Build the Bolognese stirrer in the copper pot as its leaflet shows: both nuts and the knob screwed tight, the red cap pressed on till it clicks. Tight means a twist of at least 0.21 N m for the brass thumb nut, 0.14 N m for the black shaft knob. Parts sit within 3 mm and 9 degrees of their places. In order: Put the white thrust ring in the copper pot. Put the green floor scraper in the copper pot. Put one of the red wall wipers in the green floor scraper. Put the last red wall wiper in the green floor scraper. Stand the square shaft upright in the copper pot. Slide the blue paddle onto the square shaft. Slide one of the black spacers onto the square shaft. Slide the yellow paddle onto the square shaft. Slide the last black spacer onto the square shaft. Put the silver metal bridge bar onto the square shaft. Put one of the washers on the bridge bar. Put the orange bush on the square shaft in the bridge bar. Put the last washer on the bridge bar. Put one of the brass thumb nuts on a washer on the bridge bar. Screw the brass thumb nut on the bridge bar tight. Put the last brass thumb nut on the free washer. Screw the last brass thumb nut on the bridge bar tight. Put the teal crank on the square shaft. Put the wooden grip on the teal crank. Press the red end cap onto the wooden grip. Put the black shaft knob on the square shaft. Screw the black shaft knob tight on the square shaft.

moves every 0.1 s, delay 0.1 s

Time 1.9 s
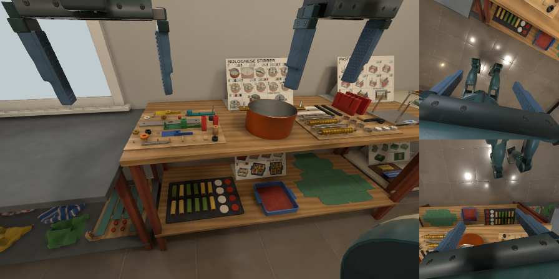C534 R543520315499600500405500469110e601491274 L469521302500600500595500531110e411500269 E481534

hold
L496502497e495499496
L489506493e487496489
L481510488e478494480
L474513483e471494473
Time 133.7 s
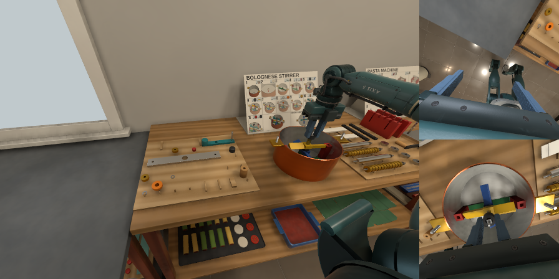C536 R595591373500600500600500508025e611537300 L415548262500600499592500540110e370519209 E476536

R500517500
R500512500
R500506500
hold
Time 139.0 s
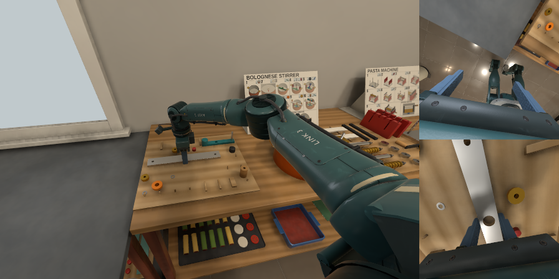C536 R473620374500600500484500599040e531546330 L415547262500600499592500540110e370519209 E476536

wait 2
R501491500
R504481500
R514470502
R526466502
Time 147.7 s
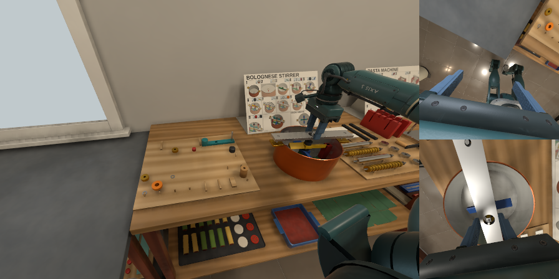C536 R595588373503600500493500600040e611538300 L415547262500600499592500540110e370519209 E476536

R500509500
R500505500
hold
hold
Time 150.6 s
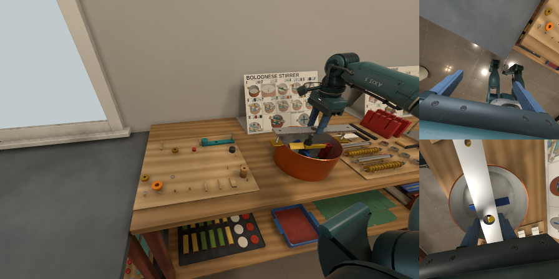C537 R595583373503600501493500600040e611537300 L415548262500600499592500540110e370519209 E476536

R500510500
hold
hold
hold
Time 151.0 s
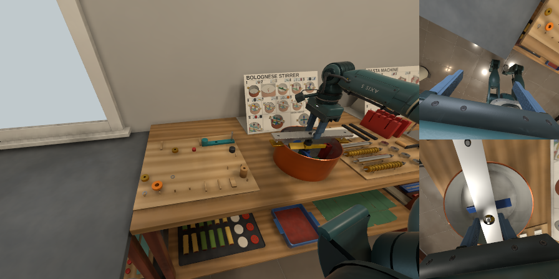C537 R595588373503600500493500600040e611538300 L415548262500600499592500540110e370519209 E476536

hold
R499505500
R499510500
R500512500
R500509500
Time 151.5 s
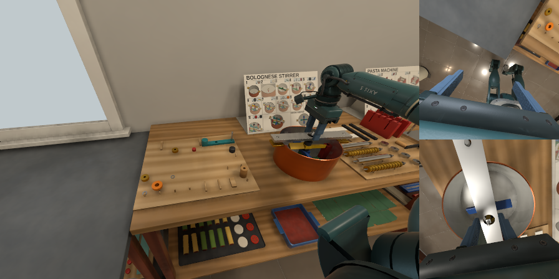C536 R595590373503600501493500600040e611539300 L415548262500600499592500540110e370519209 E476536

R499505500
hold
hold
hold
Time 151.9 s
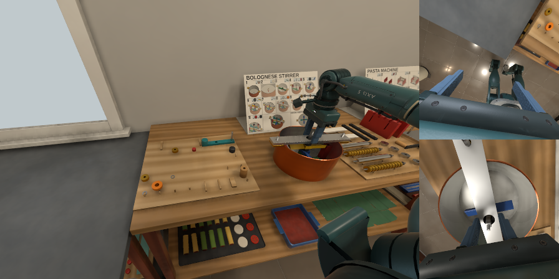C536 R594593373503600501493500600040e611539300 L415548262500600499592500540110e370519209 E476536

R500501500500500500515
R500501500500500500509
hold
hold
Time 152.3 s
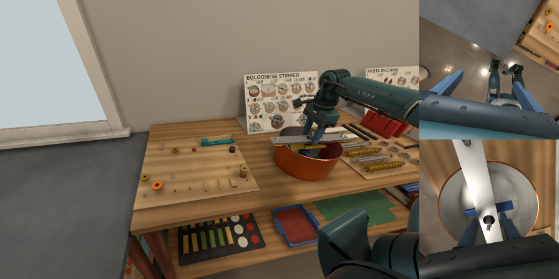C536 R594593373503600501493500600049e611539300 L415548262500600499592500540110e370519209 E476536

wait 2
R500490499
R499479499
R491473499500499500500
R479474497500497500500
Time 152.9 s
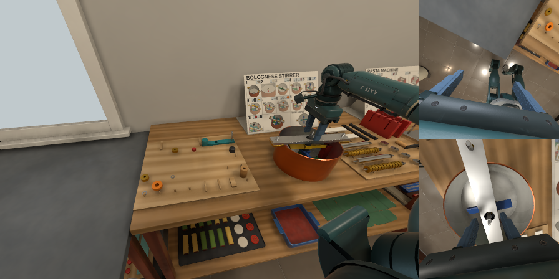C536 R594587373503600501493500600049e611539300 L415548262500600499592500540110e370519209 E476536

R460485493500493500500e495491505
R445497490500489500482
R437505489499485500500
R436509488499483500500
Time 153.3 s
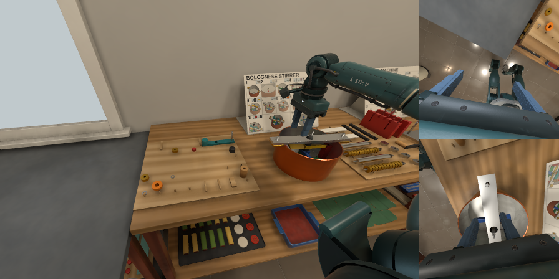C536 R576582370503600501481499598042e609535302 L415548262500600499592500540110e370519209 E476536

R436510489500482501500
R436510488500480501500e478490520
R436511489499479501500e474490522
R436511489499478501500e470491523
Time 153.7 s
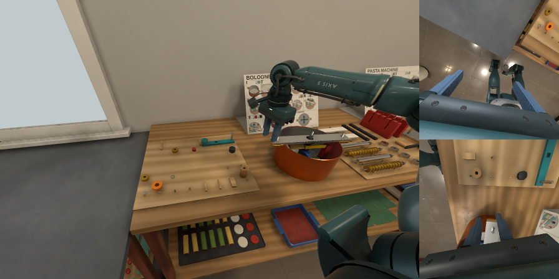C536 R549587365502600501454500589031e602532310 L415547262500600499592500540110e370519209 E476536

R437512489500478501500e467493523
R437512488500477501500e463495523
R436513489500477501500e458496523
R436513489499478501500
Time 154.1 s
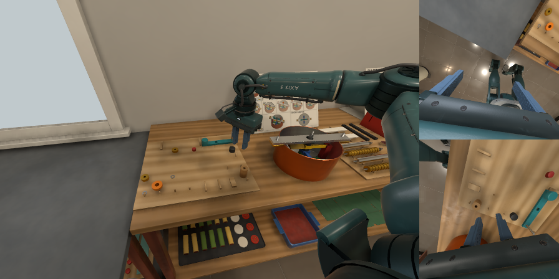C536 R521592360501600501428500569031e587529320 L415547262500600499592500540110e370519209 E476536

R437514489499479501500
R438515489500479501500
R438515489500480501500
R439516489500482500500e445506509
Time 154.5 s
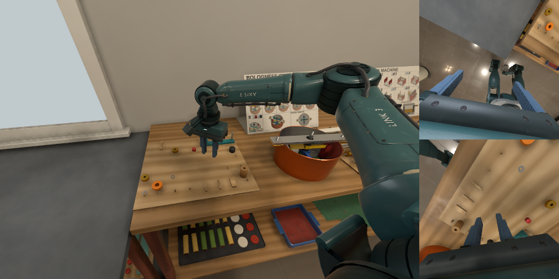C536 R495598356500600500410500543031e567530329 L415547262500600499592500540110e370519209 E476536

R444516490500485500500e447507505
R450516491500488501500e452510502
R460515494500491501500
R468514495501494501500
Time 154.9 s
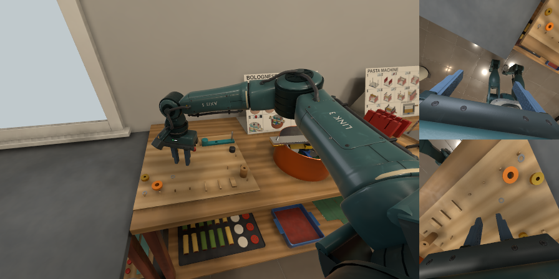C536 R472605351500600499403501524031e545533331 L415547262500600499592500540110e370519209 E476536

R478513497501496500500
R487511498
R495507499
R498502500500500501500
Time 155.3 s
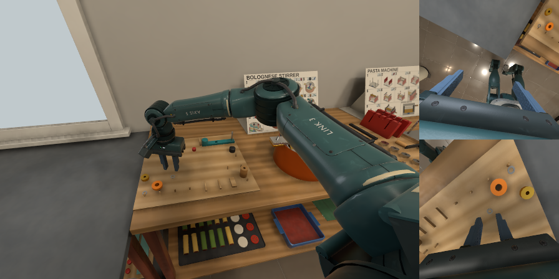C536 R464610350501600500402501519031e534537331 L415547262500600499592500540110e370519209 E476536

hold
R500500500
R501501500
R501507500
R500513500
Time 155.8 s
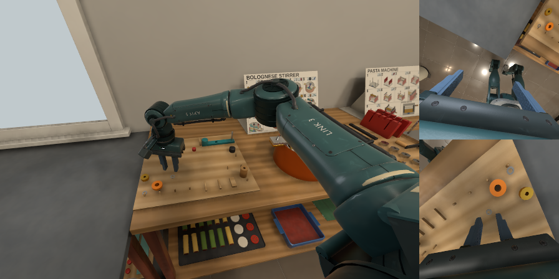C536 R463610350500600500402500519031e534537331 L415547262500600499592500540110e370519209 E476536

R500519500
R500520500
R500517500
R500512500
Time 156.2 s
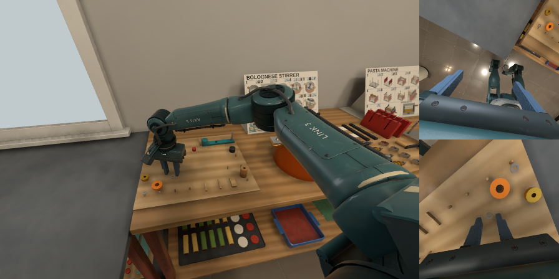C536 R464617350500600500402500519031e534541331 L415547262500600499592500540110e370519209 E476536

R500506500
hold
R500501500500500500477
hold
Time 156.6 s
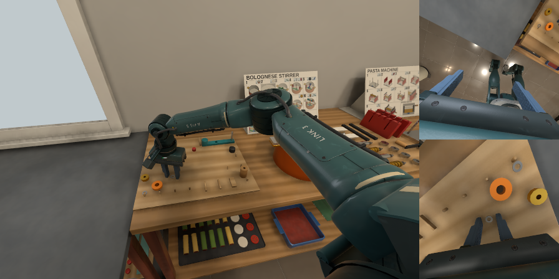C536 R463620350500600500402500519030e533543331 L415547262500600499592500540110e370519209 E476536

hold
hold
hold
hold
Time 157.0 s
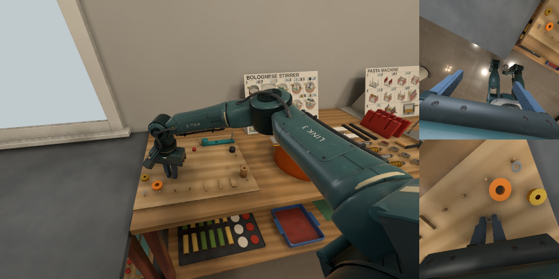C536 R463620350499600500402499519014e533543331 L415547262500600499592500540110e370519209 E476536

hold
hold
R505494501
R511487502
R521481505500501500500
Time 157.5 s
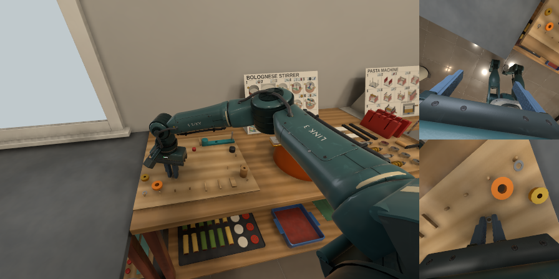C536 R465619350500600500402500519014e534542331 L415547262500600499592500540110e370519209 E476536

R532480508500502500500
R543479510499503500500
R550479511499504500500e547484499
R555478513500504500500
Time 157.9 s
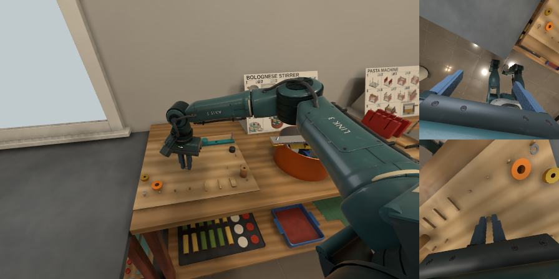C536 R480610354500600500403500522014e547537332 L415547262500600499592500540110e370519209 E476536

R556479513500505499500
R556480513499505499500
R556481513499505499500
R557480513500505500500
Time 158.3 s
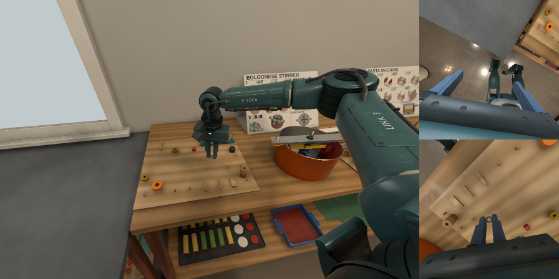C536 R503601359500600500404500529014e568532329 L415547262500600499592500540110e370519209 E476536

R557481513500505500500e541494482
R557482513499505500500
R556482513499505499500
R556483513500505499500
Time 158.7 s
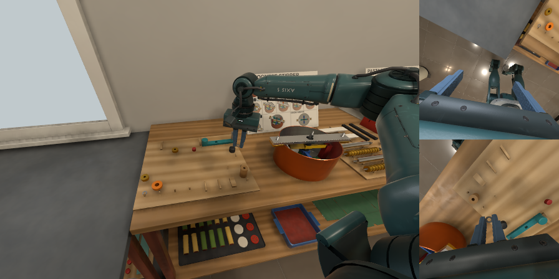C536 R527593365499600500407500536014e586531321 L415547262500600499592500540110e370519209 E476536

R554483513500505500500
R550485512500504500500
R543487511500503500500
R536491509500502499500
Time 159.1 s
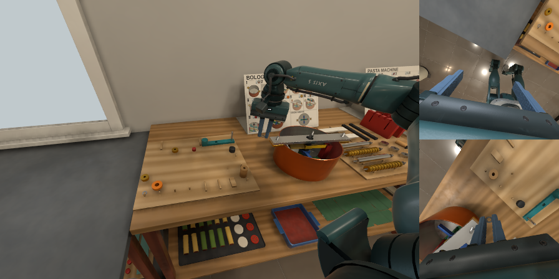C536 R549586370499600500409500542014e598532313 L415547262500600499592500540110e370519209 E476536

R530493507
R522496505500501500500
R515498503
R508500502
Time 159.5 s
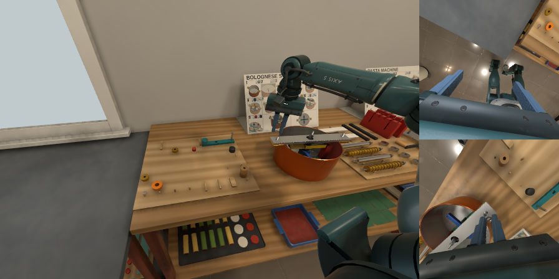C536 R561584373500600500410500544014e602533310 L415547262500600499592500540110e370519209 E476536

hold
hold
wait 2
R499503495
R498507491
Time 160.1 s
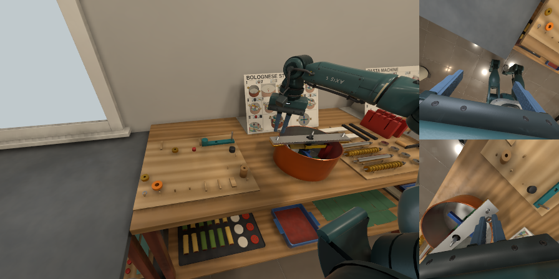C536 R562584373500600500410500544014e602534309 L415547262500600499592500540110e370519209 E476536

R499509493
R499509497
R499508499e500499500
R500507500e500499500
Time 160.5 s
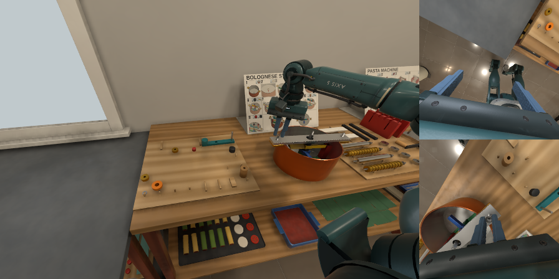C536 R562587370500600500410500544014e604535308 L415547262500600499592500540110e370519209 E476536

R500504500e500499500
hold
hold
hold
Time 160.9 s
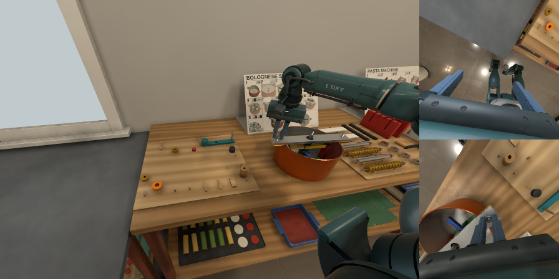C536 R562589370500600500410500544014e604535308 L415548262500600499592500540110e370519209 E476536

R500505501
R500510501
R500508500
hold
hold
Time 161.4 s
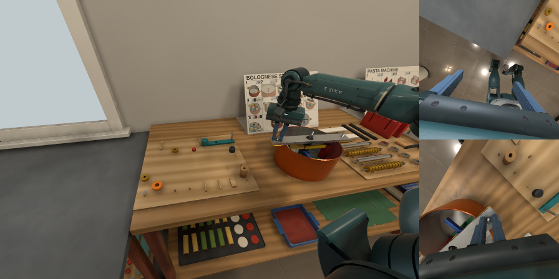C536 R562592371500600500410500544014e604535308 L415548262500600499592500540110e370519209 E476536

R500501500500500500515
R500501500500500500511
hold
hold
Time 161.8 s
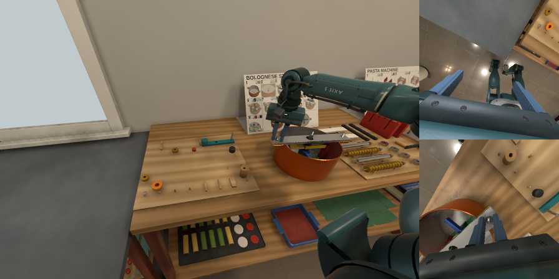C536 R562592371500600500410500544022e604535308 L415548262500600499592500540110e370519209 E476536

hold
hold
R500492500
R497483500
R486479496500499500500
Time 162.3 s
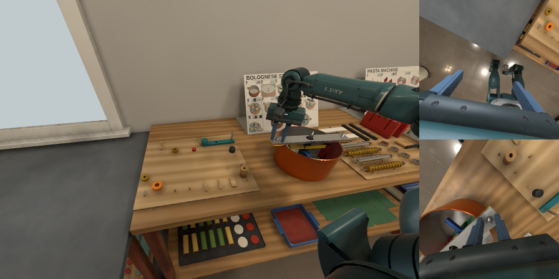C536 R562591370500600500410500544025e604535308 L415548262500600499592500540110e370519209 E476536

R472482491500499499525
R457491487500498499500
R448500485500497500500e481490515
R443507483500496500500e477490517
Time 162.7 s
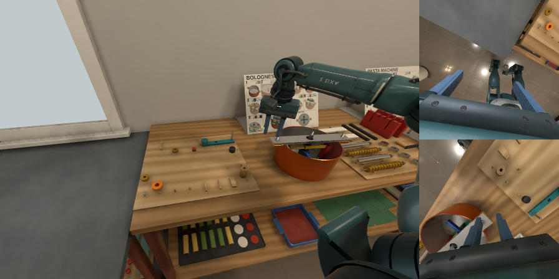C536 R551584367500600500409500542035e601533311 L415548262500600499592500540110e370519209 E476536

R442509482500496500500e473493519
R441512482500496500500e469495520
R442513483500496501500e465495520
R442514483500495501500e462495519
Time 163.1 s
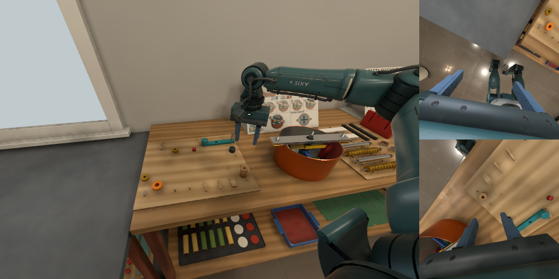C536 R526587360501600500407501537050e589529319 L415548262500600499592500540110e370519209 E476536

R443514482500495500500
R443514482500495500500
R443515483500495501500
R443516483500495501500
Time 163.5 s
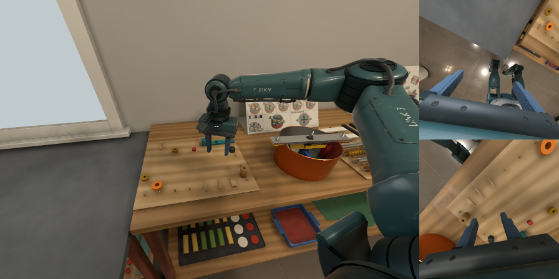C536 R502593352501600500405501530050e572528327 L415547262500600499592500540110e370519209 E476536

R443517483501495500500
R444517484501496500500e447504505
R445517484500496501500
R451516485500497501500
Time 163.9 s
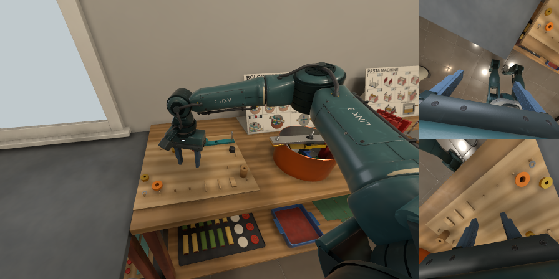C536 R478600345501600500403501524050e550530331 L415547262500600499592500540110e370519209 E476536

R457514487500497500500
R465512490
R471511492
R479509494501499501500
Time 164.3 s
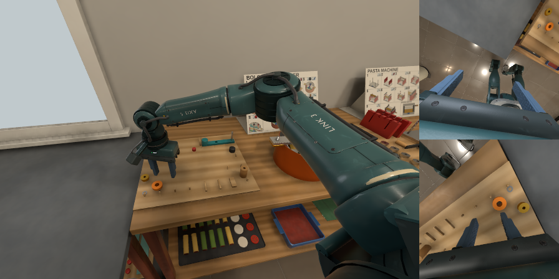C536 R459607339501600499402501520050e532534330 L415547262500600499592500540110e370519209 E476536

R486507496
R493504498
hold
R500500500
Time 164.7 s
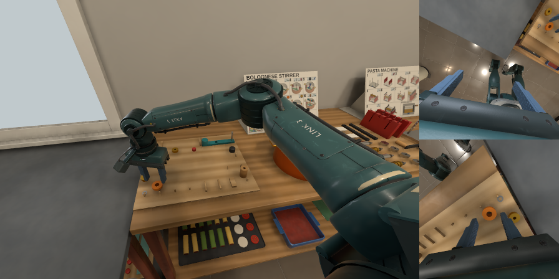C536 R453610337500600500402500519050e525537328 L415547262500600499592500540110e370519209 E476536

hold
R500501500
R500509500
R500517500
R500519500
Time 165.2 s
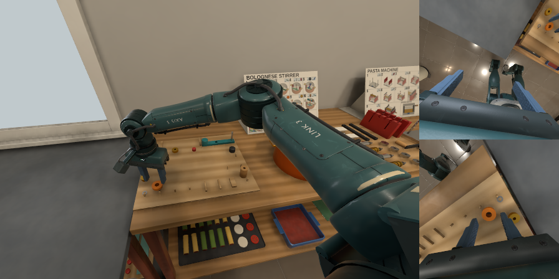C536 R453611337500600500402500519050e525538328 L415547262500600499592500540110e370519209 E476536

R501515500
R500508500
R500503500
hold
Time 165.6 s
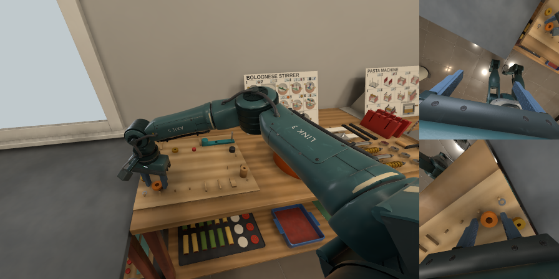C536 R453617337500600500402500519050e524541328 L415547262500600499592500540110e370519209 E476536

R500500500500500500475
R500500500
hold
hold
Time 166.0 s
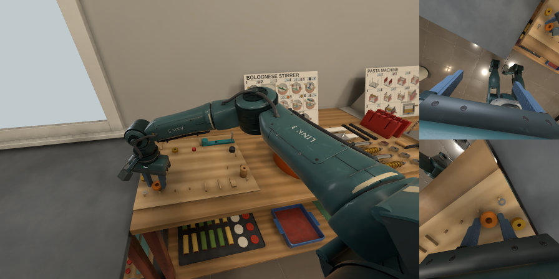C536 R453617338500600500402500519035e524541328 L415547262500600499592500540110e370519209 E476536

hold
hold
hold
R500500500500500500490
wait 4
R506493501500502500500
R513486503500504500500
R526481507500510500500
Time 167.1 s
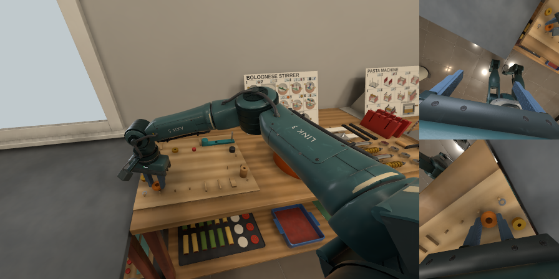C536 R454617337500600500402500520032e525540329 L415547262500600499592500540110e370519209 E476536

R539482509500516500500e539483507
R552482512499523500500e551482506
R559480513499530500500e558481502
R562480514500535500500
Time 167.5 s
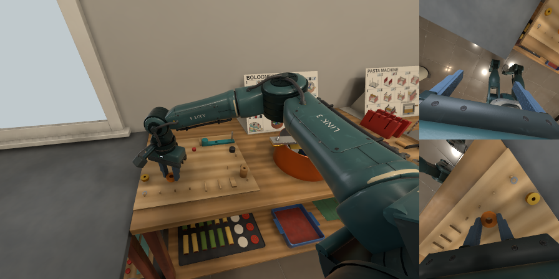C536 R469609341500600500409500541032e541534331 L415547262500600499592500540110e370519209 E476536

R562481514500538500500
R563482515500541499500
R563483515499544499500
R563483514500546500500
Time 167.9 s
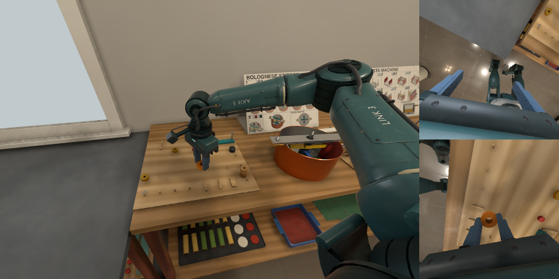C536 R495600347500600500443499582032e566528328 L415547262500600499592500540110e370519209 E476536

R563483514500546500500e550496478
R563483514500547499500e546498476
R562483515499547499500e542502475
R563484515500547499500e539506474
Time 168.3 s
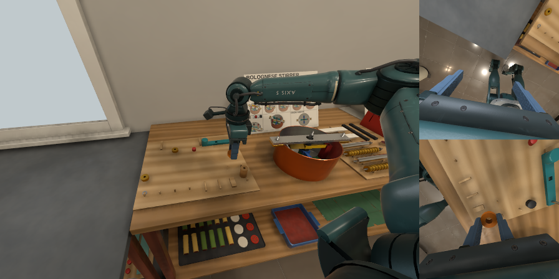C536 R521593353499600500507500600032e588527319 L415547262500600499592500540110e370519209 E476536

R563484515500546499500e536509473
R563484515500544499500e530510475
R563484515500542499500e525510477
R563485516500539499500e520509480
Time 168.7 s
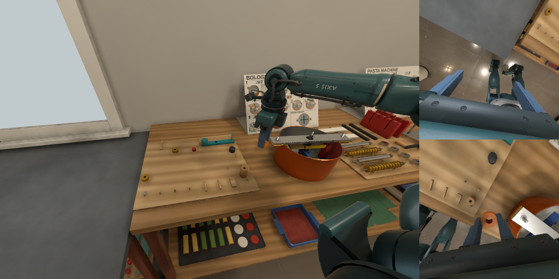C536 R548586359499600500567500574032e603531308 L415548262500600499592500540110e370519209 E476536

R562486515500536499500e516509483
R558487514500531499500e512507486
R552488513500525499500
R543491511500519499500
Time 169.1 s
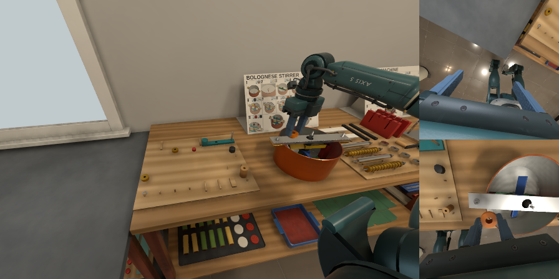C536 R574580365499600500595501530032e611535300 L415547262500600499592500540110e370519209 E476536

R535493509500513499500
R526496507500508500500
R518498505500504500500
R510500503
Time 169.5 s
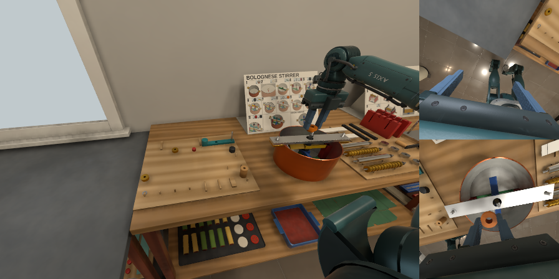C536 R589577369499600500600501509032e612536299 L415547262500600499592500540110e370519209 E476536

hold
hold
hold
hold
R503501503
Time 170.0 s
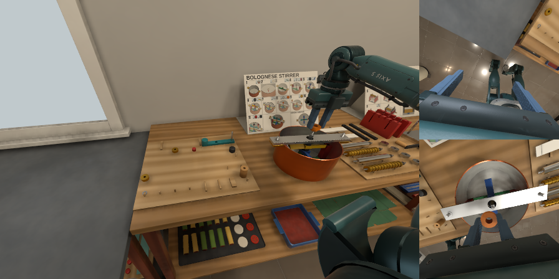C536 R592577370500600500600500508032e612536299 L415547262500600499592500540110e370519209 E476536

R506502507
R507503508
R506503507
R504505504
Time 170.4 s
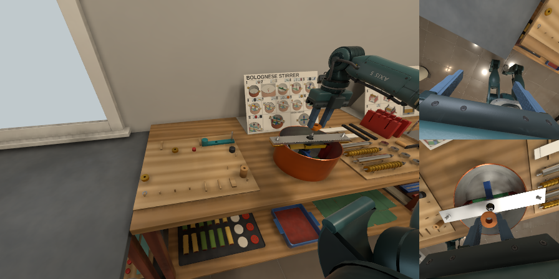C536 R594578372500600499600500508032e611535300 L415547262500600499592500540110e370519209 E476536

R502508502
R500512500
R500515500
R500513500
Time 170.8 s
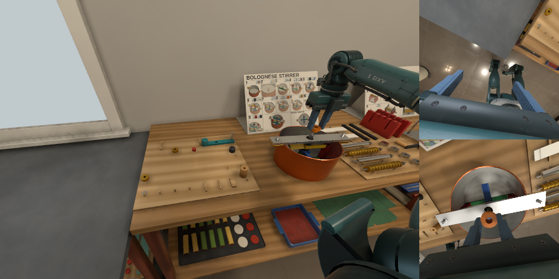C536 R595581373500600500600500508032e611536300 L415547262500600499592500540110e370519209 E476536

R500510500
hold
R500502500
hold
